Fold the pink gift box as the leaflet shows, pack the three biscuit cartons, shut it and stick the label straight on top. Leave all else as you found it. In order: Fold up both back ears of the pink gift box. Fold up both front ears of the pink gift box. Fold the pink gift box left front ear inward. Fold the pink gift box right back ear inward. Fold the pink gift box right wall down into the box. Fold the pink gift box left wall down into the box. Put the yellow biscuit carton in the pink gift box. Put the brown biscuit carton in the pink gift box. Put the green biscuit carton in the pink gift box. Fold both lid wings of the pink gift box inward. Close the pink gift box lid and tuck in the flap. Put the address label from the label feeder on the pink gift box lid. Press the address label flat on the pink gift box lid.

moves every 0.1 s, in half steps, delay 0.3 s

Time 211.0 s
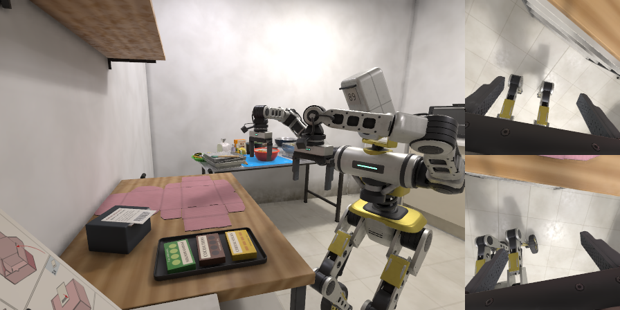C511 R532557511500600500443500582110e577510566 L562559423500600500443500582110e626515390

hold
R500498500 L500498500
R500490500e500490500 L500490500e500490500
R500478500e500476500 L500478500e500478500
R500468500e500466500 L500468500e500466500
R500460500e500462500 L500460500e500460500
R500452500e500456498 L500452500e500456502
R500450500e500454498 L500450500e500456502
R500452500e500456498 L500452500e500456502
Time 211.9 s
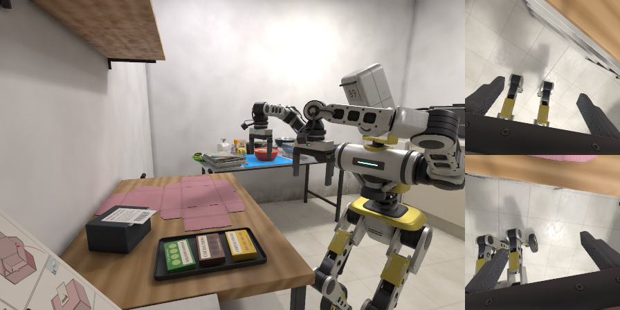C511 R532551511500600500443500582110e578503566 L562553423500600500443500582110e626509391

R500456500e500458500 L500458500e500458500
R500458500e500458500 L500460500e500458500
R500458500e500458500 L500458500e500458500
R500458500e500458500 L500456500e500458500
R500458500e500458500 L500458500e500458500
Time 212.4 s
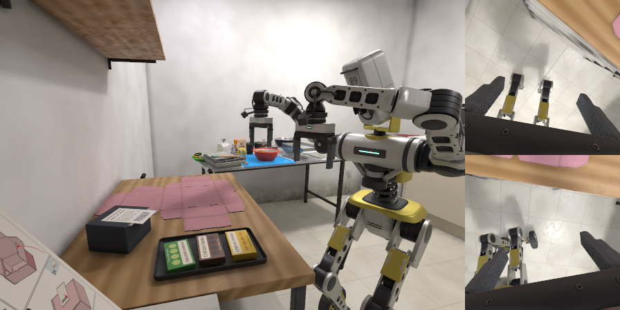C511 R532538511500600500443500582110e578491566 L562540423500600500443500582110e626497391

R500462500e500460500 L500462500e500460500
R500460500e500460500 L500460500e500460500
R500458500e500460500 L500458500e500460500
R500462500e500460500 L500462500e500460500
R500464500e500462500 L500464500e500462498
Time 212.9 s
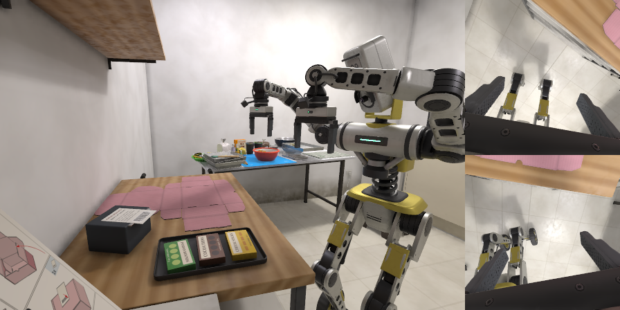C511 R532527511500600500443500582110e578479566 L562529423500600500443500582110e626485391

R500462500e500462500 L500462500e500462498
R500460500e500460500 L500460500e500460500
R500458500e500460500 L500458500e500458500
R500460500e500460500 L500460500e500460500
R500462500e500460500 L500462500e500462500
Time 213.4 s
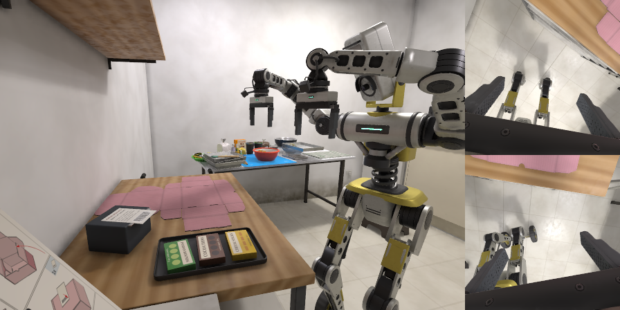C511 R532516511500600500443500582110e578469566 L562518423500600500443500582110e626474391

R500466500e500462502 L500466500e500462498
R500474500e497466504 L500474500e501466496
R500486500e498480502 L500486500e501478496
hold
hold
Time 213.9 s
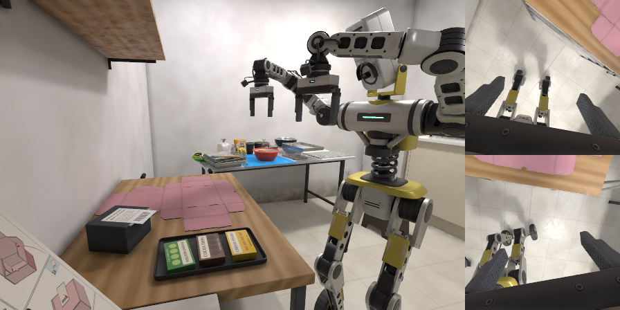C511 R532506511500600500443500582110e578458566 L562507423500600500443500582110e626464390

hold
hold
hold
hold
R499500504500502500500
R499504508498504500500
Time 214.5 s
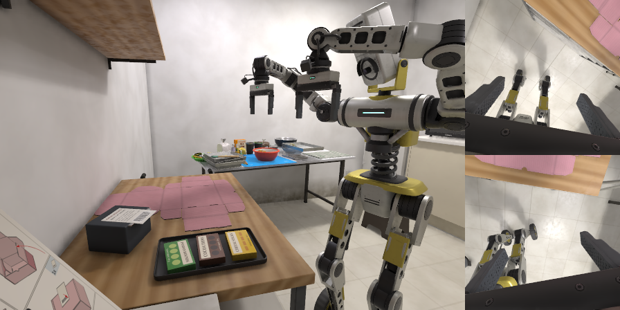C511 R532505511500600500443500582110e577457566 L562506423500600500443500582110e626463390

R499506514496508499500
R498510522494510499500
R499514526494512499500
R499520526492514499500
R499526526491516496500e502546533
R500532524491518496500e498554532
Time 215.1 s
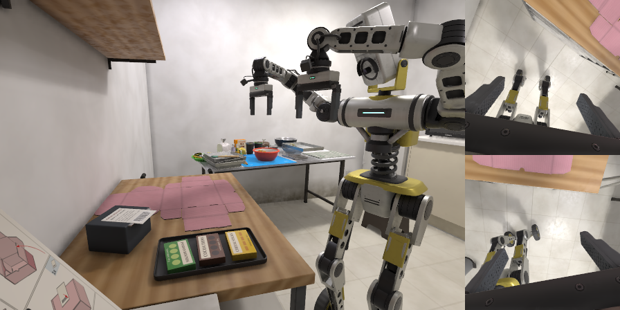C511 R531506515501600496449503586110e579462571 L562506423500600500443500582110e626463390

R501536518489516494500e496560532
R503540509489514494500e491566527
R502546498489512494500e486570520
R505548485489510492500e479574513
R505546472489506492500e473574503
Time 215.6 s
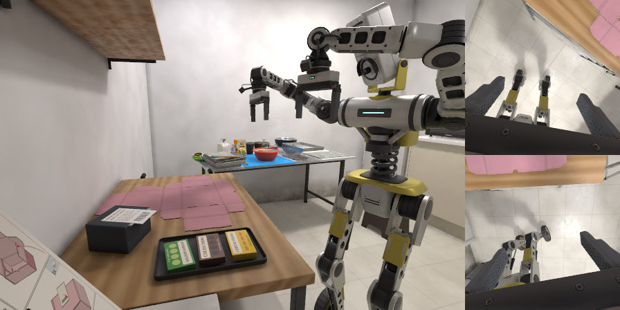C511 R531515521503599486462514592110e578477580 L562506423500600500443500582110e626463390

R508544459491502494500e465572492
R508540447493500495500e458568484
R510532435494496497500e452562471
R511524427496494499500e448554460 Le502498500
R512516421499492504500e445542453
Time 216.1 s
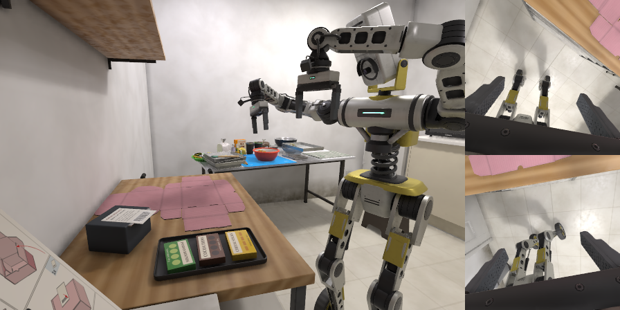C511 R533528512509597476469526592110e570497580 L562506423500600500443500582110e626463390

R515506419501488508500e447526448
R519502420502488511500e448516440
R518494424504488513500e450508438
R519490428505488515500e455496437
R518486434505488517500e462484442
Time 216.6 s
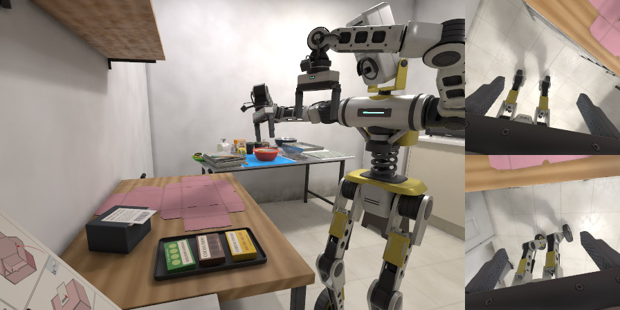C511 R537532493507597476461525589110e556507566 L562506423500600500443500582110e626463391

R519484442505490517500e468476443
R517484450505490519500e473474448
R516484456505492519500e480474452
R515484464505494517500e483474458
R511486472503494515500e488476463
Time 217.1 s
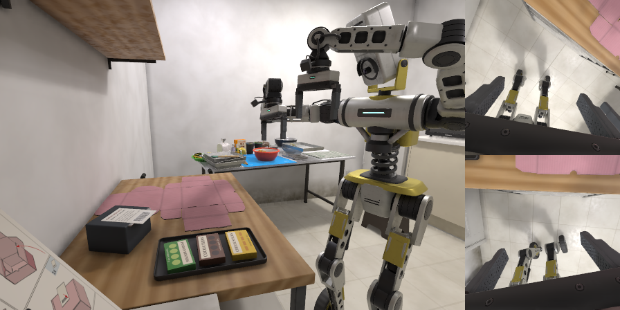C511 R542529474495598481449513585110e545503550 L562506423500600500443500582110e626463391

R508488477504496513500e492474476
R507492485502498511500
R504494491501498506500
hold
R500500498
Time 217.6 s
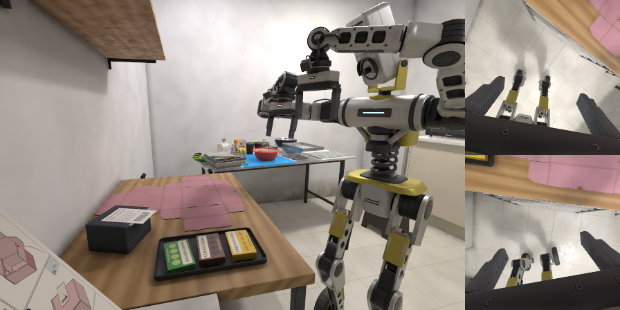C511 R545525466481597485444502583110e542496540 L562506423500600500443500582110e626463391

hold
hold
hold
R500500500500500502460 L516496454498482498460
R500500500500500502460 L535492411497462493460
R500498498502500500460 L548490395499454492460
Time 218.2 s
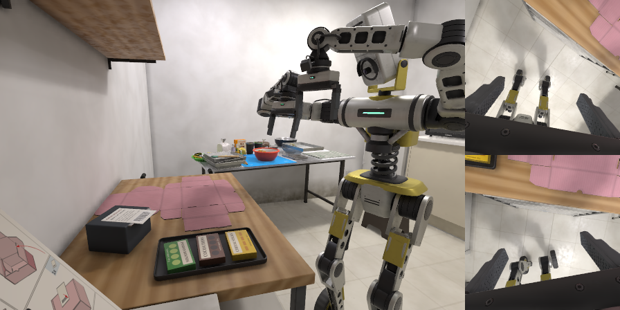C511 R545525465479597485443500582110e542496540 L562506423500600500443500582110e626463391

R500500500500500500460 L553490400499456492461e554496451
R500500502500500500467 L558492407501456492500e560496452
L563494410503454492500e562502452
L569498413506454491500e563508455
L574500420508454489500e567510457
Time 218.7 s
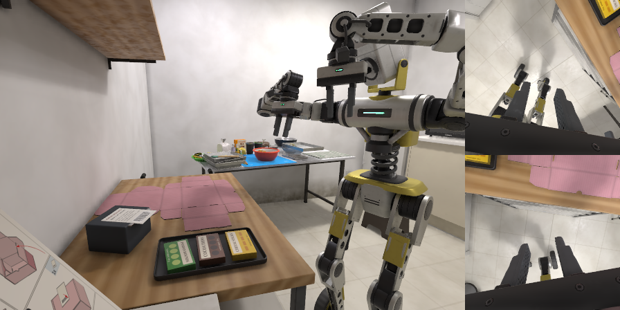C511 R545525465478597485443500582035e542496540 L576504395507600502414505550035e639462377

R500500500 L578506427512454488500e571516458
L583512434516456489500e574522461
L590518443519456487500
L592524454523460486500
R500500500 L593534470531468487500
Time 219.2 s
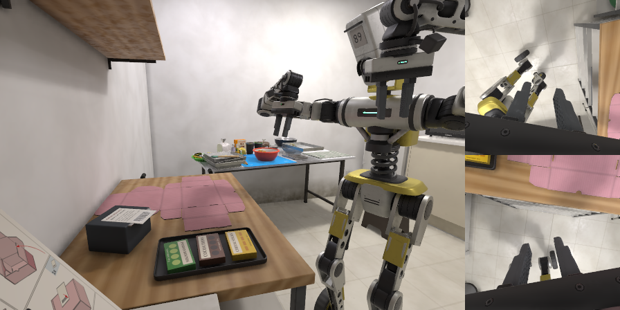C511 R545525465479597485443500582035e542496540 L595505376513598516402511514035e659466365

L587542489534482490500
L554542516528518503500
L511536539519554520500e512522492
L473524546506570532500e480502498
L451512544499574540500
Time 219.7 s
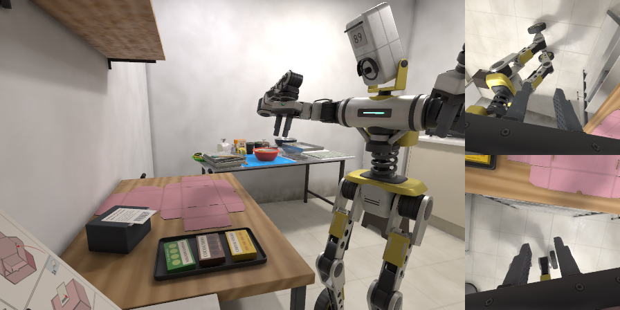C511 R545525465478597485443500582035e542496540 L618516371516589543401514507035e679479357

L440504542496572546500
L433498543495568550500
L432496540492562555500
L434494537487556559500e498500500
L449498523470540553500e514494501
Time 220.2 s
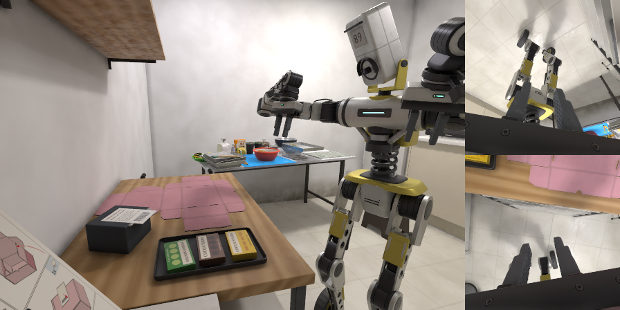C511 R545525465478597485443500582035e542496540 L605518382507594534424483563035e672479357

L472508507451518544500e524490502
R500502500 L517530483443490520500e536490503
L555546467447470501500e532490504
L543534473468474496500
L516512491
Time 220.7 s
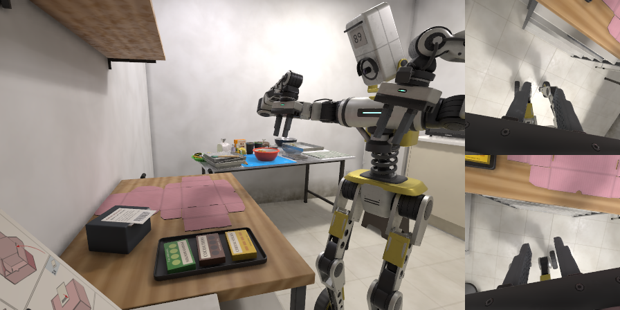C511 R545525465479597485443500582035e542496540 L596521386476597502453487587035e675478358

L502502498498498498500
hold
hold
B500500496
B500500489
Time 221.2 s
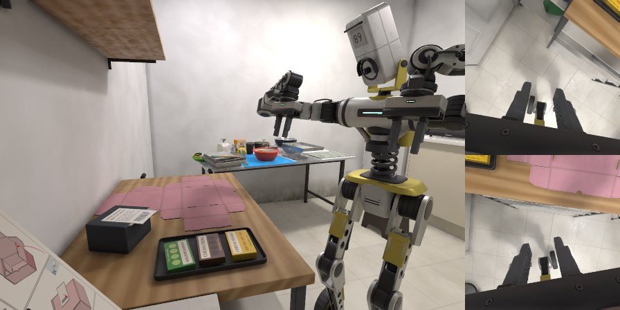C511 R545525465478597485443500582035e542496539 L602525383479597485443500582035e678477358

B500500481
B500500473
R500500502 B500500465
B500500458
R500500502 L498500502 B500500451
